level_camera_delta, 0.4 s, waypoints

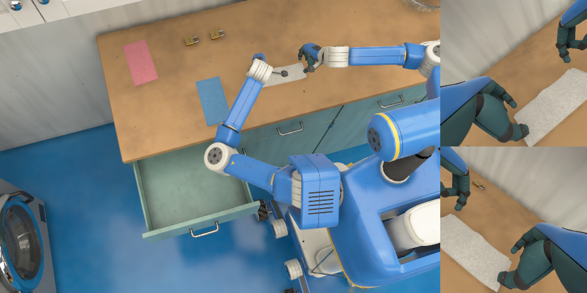R 324 1402 860, -17 98 -4, -30 -1 96, 26, tips 16 18 124, 15 76 125, 7 44 74. L 161 1402 821, 17 99 1, 16 -1 -99, 23, tips 15 -20 125, 15 -73 126, 6 -43 74. Base. Camera 2302, 0 94 34, 100 0 0

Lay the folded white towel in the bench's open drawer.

R493538496499500500515t500490500i500510500m500500500 L507538497501500500518t500512500i500488500m500500500 B500500500
